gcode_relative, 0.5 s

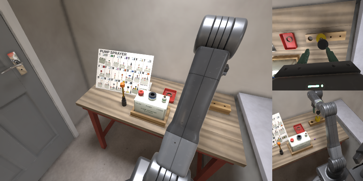R 652 -117 202, 0 0 -100, 1 -100 0, 58. Base. Camera -90 33 676, 69 30 -66, 40 -92 0

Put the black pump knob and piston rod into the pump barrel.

G91 G1 X10.6 Y-14.9 Z-40.1
